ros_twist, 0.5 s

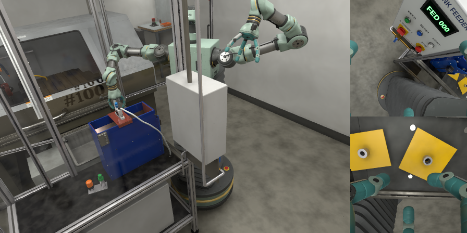R 296 -479 201, 0 0 -100, -83 -56 0, 59, tips 0 -37 146, 33 19 146, -33 19 146. L 269 343 616, 55 -18 -81, 58 -61 54, 142, tips 0 82 147, 71 -41 147, -71 -41 147. Base. Camera 1364 586 1001, -73 -42 -53, -44 89 -9

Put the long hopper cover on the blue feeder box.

right_twist: {linear: {x: -0.037, y: -0.071, z: -0.179}, angular: {x: 0.01, y: 0.00, z: -0.32}}
right_gripper: {position: 0.059}
right_thumb: {thumb_x: 0.000, thumb_y: 0.000, thumb_z: 0.000}
right_index: {index_x: 0.000, index_y: 0.000, index_z: 0.000}
right_middle: {middle_x: 0.000, middle_y: 0.000, middle_z: 0.000}
left_twist: {linear: {x: 0.001, y: 0.000, z: 0.000}, angular: {x: 0.00, y: 0.00, z: 0.00}}
left_gripper: {position: 0.142}
left_thumb: {thumb_x: 0.000, thumb_y: 0.000, thumb_z: 0.000}
left_index: {index_x: 0.000, index_y: 0.000, index_z: 0.000}
left_middle: {middle_x: 0.000, middle_y: 0.000, middle_z: 0.000}
cmd_vel: {linear: {x: 0.000, y: 0.000}, angular: {z: 0.000}}
